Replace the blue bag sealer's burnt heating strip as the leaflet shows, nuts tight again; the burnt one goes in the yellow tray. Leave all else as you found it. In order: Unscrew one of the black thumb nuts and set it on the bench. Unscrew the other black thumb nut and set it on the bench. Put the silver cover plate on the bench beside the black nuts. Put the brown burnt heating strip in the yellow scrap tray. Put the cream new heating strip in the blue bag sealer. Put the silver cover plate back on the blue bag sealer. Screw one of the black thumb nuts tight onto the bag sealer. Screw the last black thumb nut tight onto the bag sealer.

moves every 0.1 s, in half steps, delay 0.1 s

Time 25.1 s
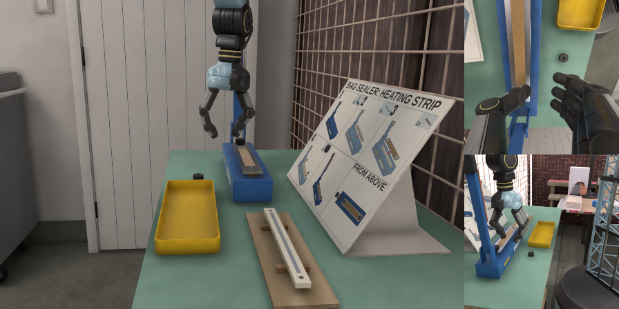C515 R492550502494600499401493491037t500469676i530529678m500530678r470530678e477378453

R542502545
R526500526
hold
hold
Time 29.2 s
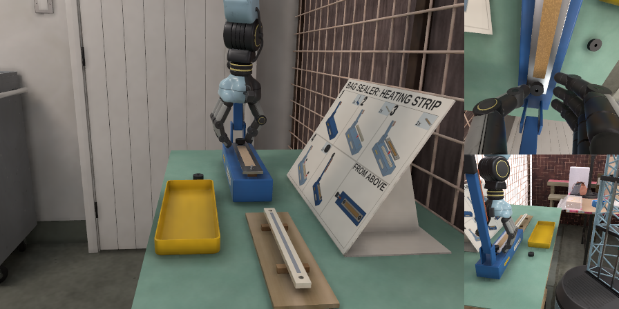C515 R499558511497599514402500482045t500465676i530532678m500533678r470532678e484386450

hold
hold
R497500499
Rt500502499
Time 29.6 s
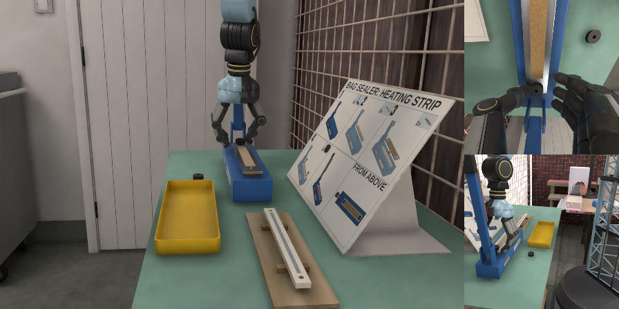C515 R499558511499599516400500491045t500464676i530532678m500533678r470532678e482385451

hold
R497500502t500503499
R491500515
R483500529
R468498529t500504499
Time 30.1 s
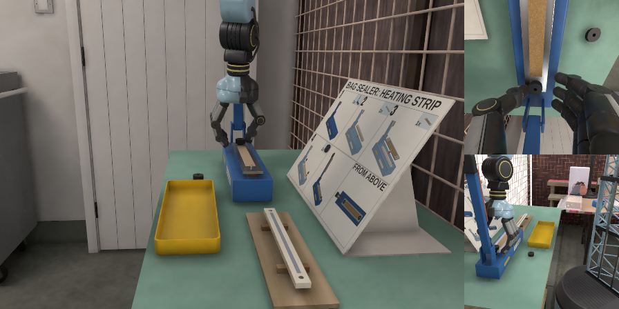C515 R498558514499599516400500491046t500463676i530532678m500533678r470532678e481386453

R459498518
R457498498t500505499
R460500480t500506499
R471500464t500506499
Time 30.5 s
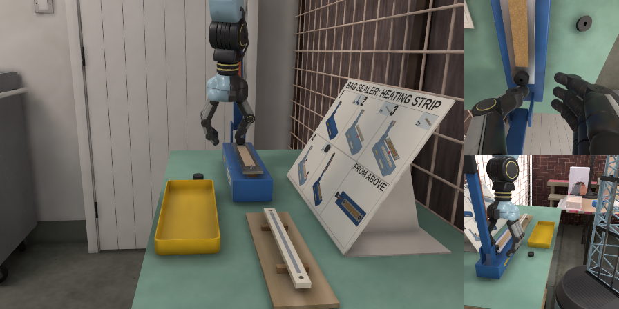C515 R491557516499599516400500491045t500464676i530532678m500533678r470532678e477384457

R488502454
R508500455t500501500
R524500462t500499501
R535500476
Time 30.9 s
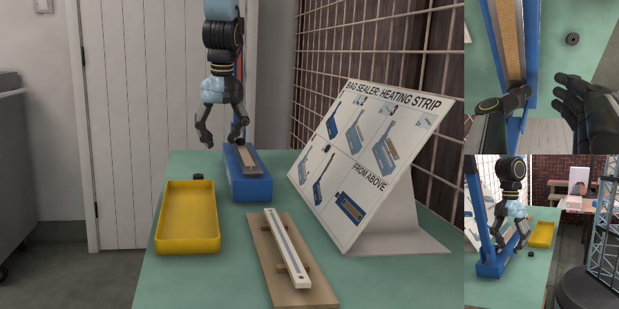C515 R489557508499599516400500491039t500470675i530532678m500533678r470532678e477381456

R541500491t500496502e522508479
R544498510t500494502
R538498528t500491502
R526500543t500490502
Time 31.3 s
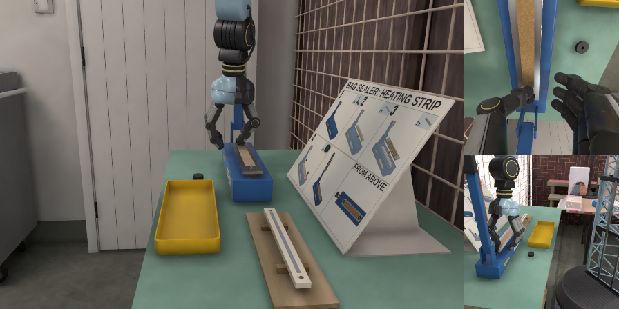C515 R498557506499599515400500492039t500470675i530532678m500533678r470532678e482383450

R506500552t500491501
R486502546
R473498536t500498500
R464498518t500501500
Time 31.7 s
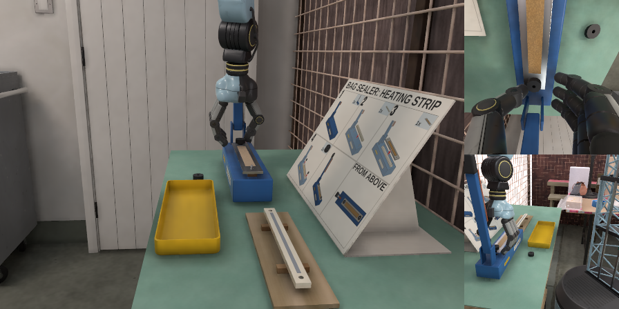C515 R497558515499599516400500491048t500461677i530532678m500533678r470532678e481385453

R458500505
R461500486t500504499
R465500470t500506499
R482500455t500506499
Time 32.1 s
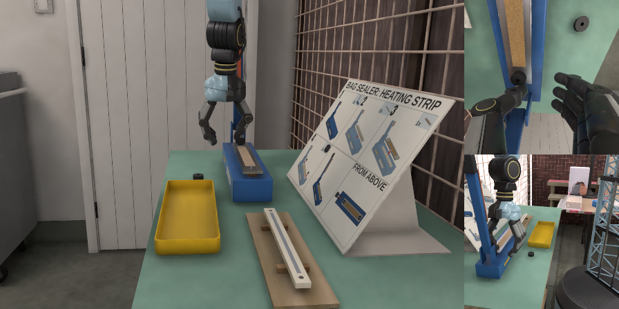C515 R489557515499599516400500490048t500461676i530532678m500533678r470532678e476384457

R501502448t500505499
R521500454
R534500467
R543500485t500497501
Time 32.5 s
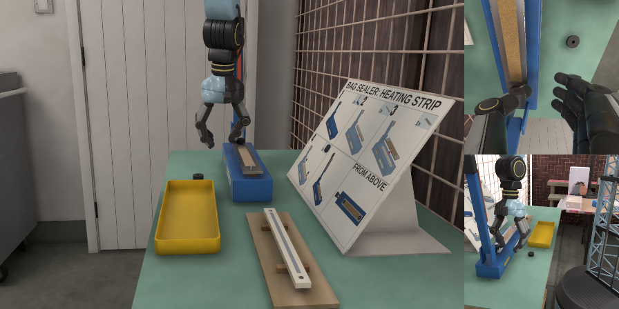C515 R490557506499599516400500490038t500471674i530532678m500533678r470532678e478381453

R548500501t500494502
R541500521t500491502
R533500538t500489503
R514500550t500489502
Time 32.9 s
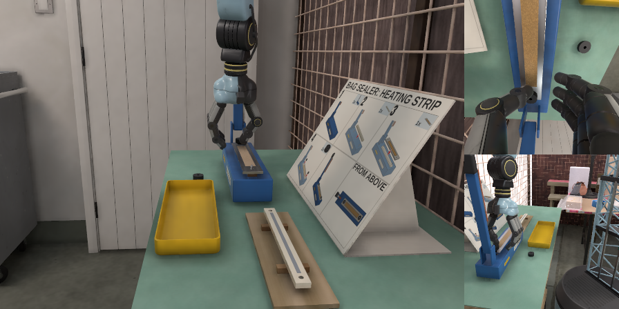C515 R498557506499599515400500492040t500469675i530532678m500533678r470532678e482383450

R494502548t500494501
R478500537
R466498525t500500501
R460498508t500503500
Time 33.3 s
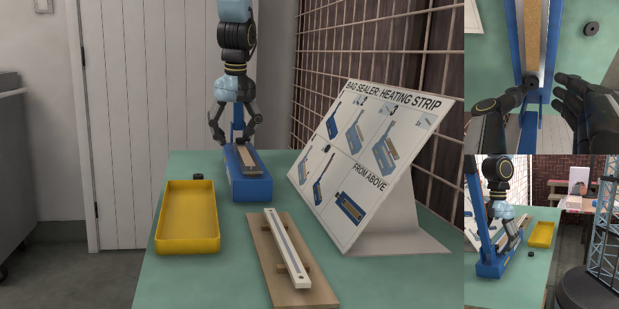C515 R495557516499599516400500491049t500460677i530532678m500533678r470532678e479385455

R458500493t500505499
R465500474t500507498
R476500458t500508498
R495502449t500506499
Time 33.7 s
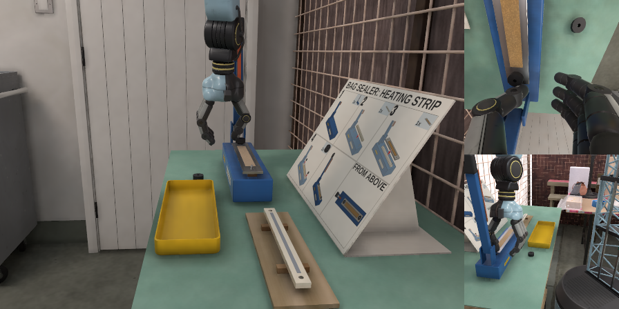C515 R487557513499599516401500490043t500466675i530532678m500533678r470532678e476382457

R513502452
R530500465
R540500478t500498500
R545500496t500496501
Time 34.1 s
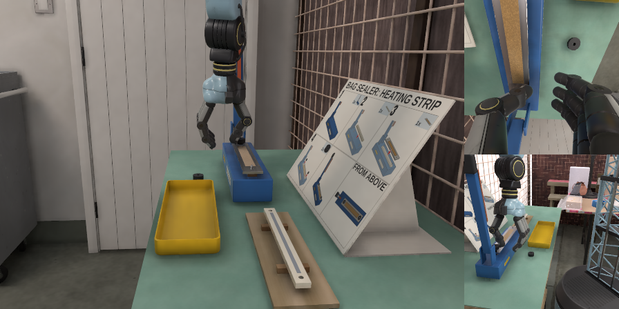C515 R491557506499599516400500491038t500471675i530532678m500533678r470532678e478381454

R546500514t500493501e518514487
R536498532t500490502
R523498545t500489503
R508502535t500492502
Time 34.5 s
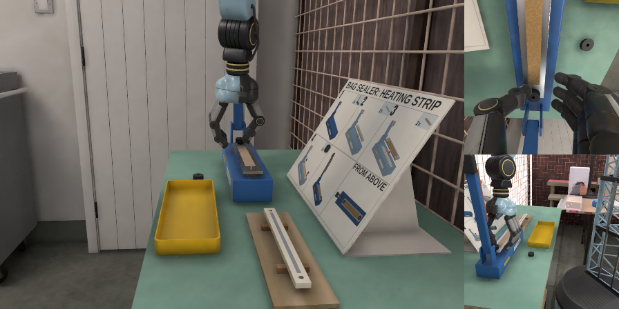C515 R499557508499599516400500492043t500466675i530532678m500533678r470532678e482383450

hold
R501500502t500500501
R502498499t500503499
hold
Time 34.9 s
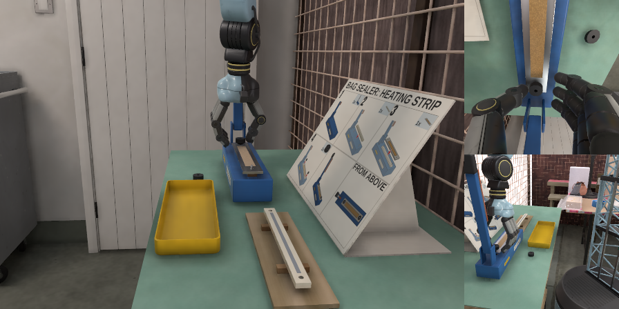C515 R499557511499599516400500491047t500462677i530532678m500533678r470532678e482385452

Rt500503499
R498498501
R489498516t500502500
R478500530
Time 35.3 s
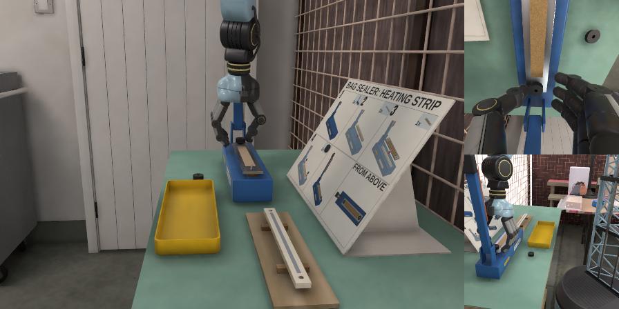C515 R499557512499599516400500491045t500464676i530532678m500533678r470532678e482385452

R464500529t500503500
R455500514t500504499
R453500492t500505499
R461500470
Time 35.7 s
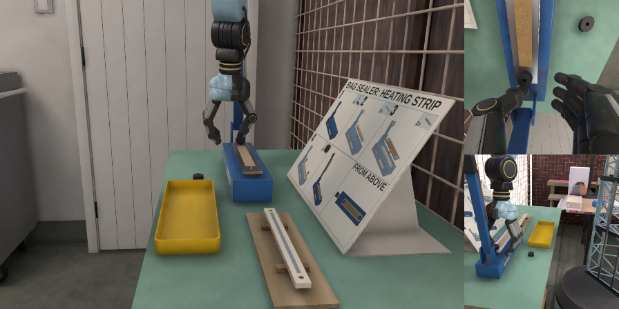C515 R492557517499599516400500491046t500463676i530532678m500533678r470532678e478384456

R479500454t500505499
R498502447
R521502454
R537500468t500498500
